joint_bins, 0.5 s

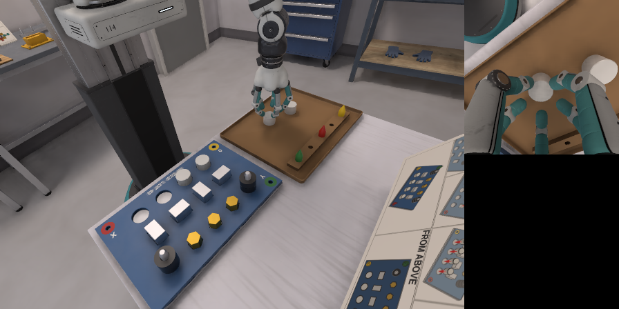R joints -25 50 107 0 23 23, 505 212 60, 0 0 -100, 100 4 0, 45, tips 0 -31 147, 29 -9 147, 18 24 146, -18 24 147, -29 -9 147. Torso joints 807. Camera 874 -326 513, -51 48 -71, 74 67 -8

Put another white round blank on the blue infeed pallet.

128 133 126 128 125 128 72 128 128 128 128 128 128 128 128 128 128 128 128 128 128 128 128
